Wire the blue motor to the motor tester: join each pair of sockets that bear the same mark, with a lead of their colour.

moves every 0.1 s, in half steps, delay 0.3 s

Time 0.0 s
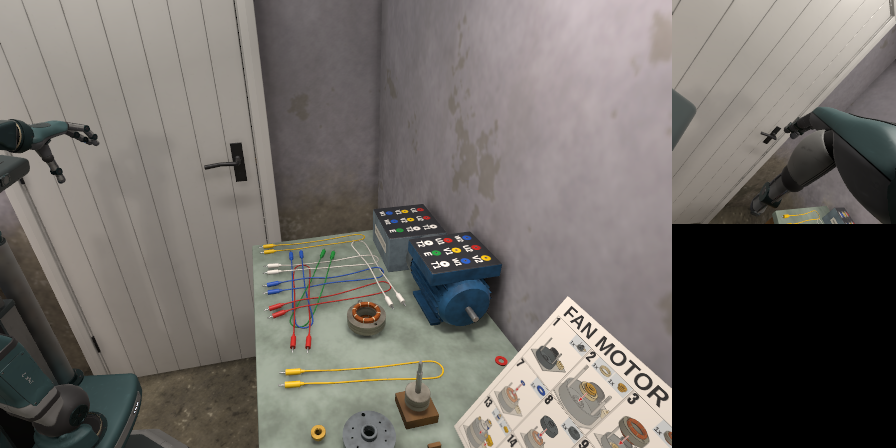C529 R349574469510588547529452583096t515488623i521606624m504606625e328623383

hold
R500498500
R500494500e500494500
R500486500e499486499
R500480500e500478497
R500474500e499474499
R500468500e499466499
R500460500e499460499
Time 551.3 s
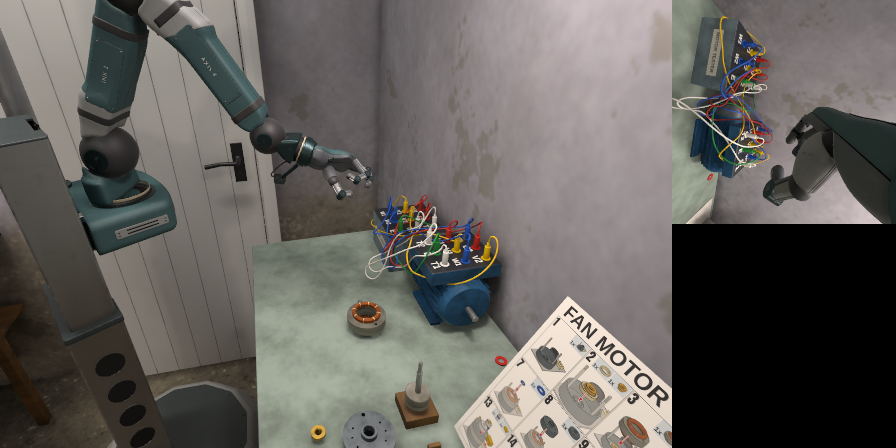C529 R516590445559559444573492568025t516520606i516574607m506544574e412488456

hold
hold
hold
hold
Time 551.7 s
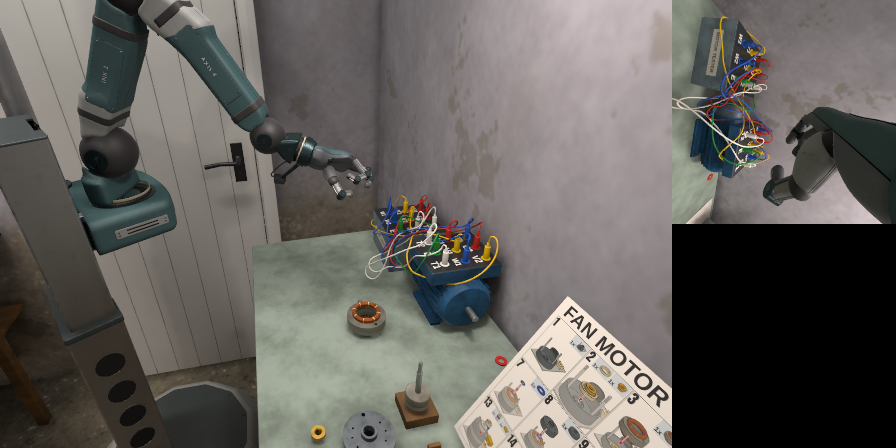C529 R516590445559559444573492568025t516520606i516574607m506544574e412488456

done
